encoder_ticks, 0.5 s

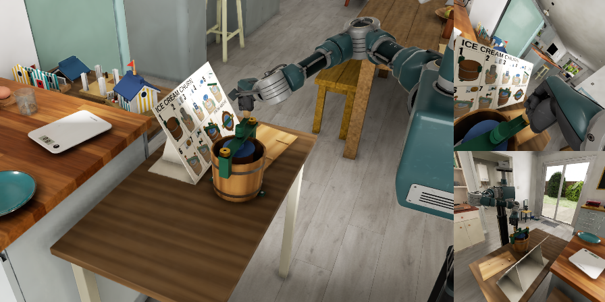R joints 89 54 -103 116 27 -99 111, 568 -270 258, 27 -26 -93, 65 -66 38, 0, tips 21 44 80, 17 48 124, 6 44 75, -10 40 66, -22 39 60. Torso joints 761. Base. Camera 136 805 890, 34 -75 -56, -91 -42 2
3055,2659,878,3372,2358,919,3310,0,21,44,80,17,48,124,6,44,75,-10,40,66,-22,39,60,761,0,0,2048

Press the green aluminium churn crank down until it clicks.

3058,2661,882,3374,2363,916,3304,0,21,44,80,17,48,124,6,43,75,-10,40,66,-22,39,60,761,0,0,2048
